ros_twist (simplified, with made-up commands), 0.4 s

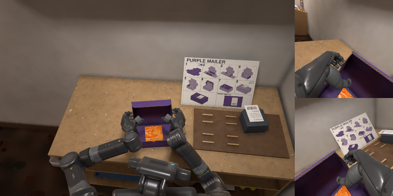R 547 -86 176, 67 49 -55, 60 -80 2, 54, tips 15 12 124, 21 84 124, 4 79 125, -13 82 122, -29 79 110. L 541 87 174, 70 -44 -56, -54 -84 -2, 55, tips 15 -11 123, 21 -83 123, 4 -79 125, -12 -76 122, -28 -78 110. Base. Camera -202 -14 1241, 63 3 -77, -1 -100 -5

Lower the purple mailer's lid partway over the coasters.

right_twist: {linear: {x: -0.036, y: -0.159, z: 0.044}, angular: {x: -0.08, y: -0.14, z: 0.29}}
right_gripper: {position: 0.063}
right_thumb: {thumb_x: -0.001, thumb_y: 0.003, thumb_z: 0.002}
right_index: {index_x: 0.000, index_y: -0.014, index_z: 0.007}
right_middle: {middle_x: 0.000, middle_y: 0.000, middle_z: 0.000}
right_ring: {ring_x: 0.000, ring_y: -0.005, ring_z: 0.000}
right_little: {little_x: 0.002, little_y: 0.002, little_z: 0.001}
left_twist: {linear: {x: -0.049, y: 0.158, z: 0.044}, angular: {x: 0.09, y: -0.12, z: -0.28}}
left_gripper: {position: 0.063}
left_thumb: {thumb_x: -0.001, thumb_y: -0.003, thumb_z: 0.000}
left_index: {index_x: 0.000, index_y: 0.011, index_z: 0.009}
left_middle: {middle_x: 0.000, middle_y: 0.000, middle_z: 0.000}
left_ring: {ring_x: 0.000, ring_y: -0.014, ring_z: 0.000}
left_little: {little_x: 0.000, little_y: -0.003, little_z: 0.001}
cmd_vel: {linear: {x: 0.000, y: 0.000}, angular: {z: 0.000}}
